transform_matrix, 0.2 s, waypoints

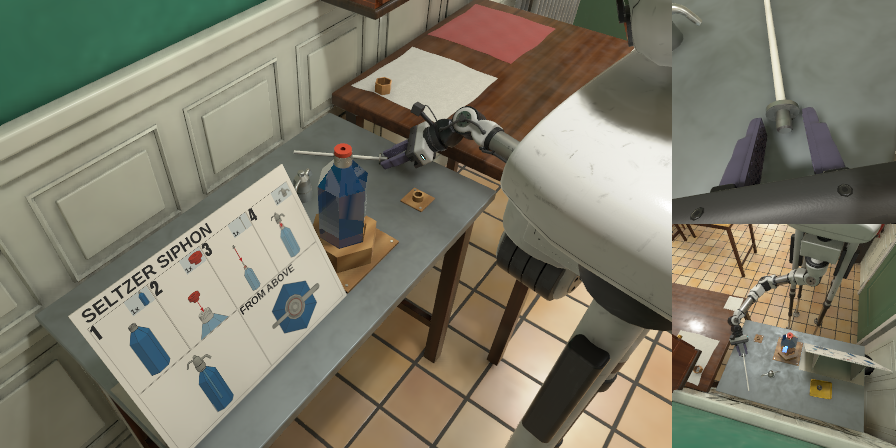R 774 -270 779, 65 48 -59, 60 -80 0, 34. Base. Camera 72 531 1632, 52 -46 -72, -67 -74 -1
matrix: 0.468 0.599 0.650 0.774 0.353 -0.801 0.484 -0.270 0.810 0.003 -0.586 0.779; gripper: 0.034
base: 0.000 0.000 0.000

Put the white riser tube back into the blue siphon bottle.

matrix: 0.470 0.599 0.649 0.775 0.356 -0.801 0.481 -0.271 0.808 0.005 -0.589 0.779
